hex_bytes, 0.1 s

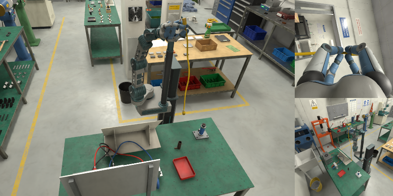R 201 381 975, 62 -41 -67, -72 -64 -27, 13, tips 0 -15 156, 17 0 157, 0 17 157, -15 0 156. Base. Camera 1271, 2 66 75, 100 -4 0

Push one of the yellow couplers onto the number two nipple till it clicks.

800800800800800800FFF800800800800800800800800800800800800948800800
